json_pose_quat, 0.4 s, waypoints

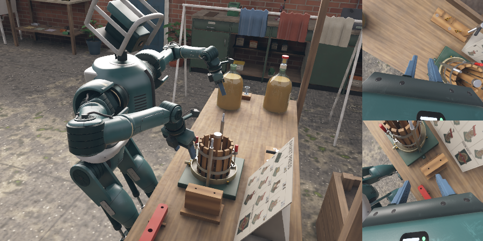R 334 -140 296, 16 40 -90, 92 -38 0, 66. L 365 415 323, 35 20 -91, 34 -94 -7, 28. Base. Camera 575 -1051 913, -24 85 -46, 95 30 5
{"right": {"position": [0.334, -0.140, 0.296], "rotation": [0.125, -0.811, -0.541, -0.184], "gripper": 0.066}, "left": {"position": [0.365, 0.415, 0.323], "rotation": [0.068, -0.965, -0.163, -0.195], "gripper": 0.028}, "base": [0.000, 0.000, 0.000]}

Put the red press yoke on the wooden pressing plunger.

{"right": {"position": [0.334, -0.139, 0.296]}, "left": {"position": [0.365, 0.416, 0.322], "rotation": [0.067, -0.965, -0.163, -0.195]}, "base": [-0.001, 0.048, 0.000]}
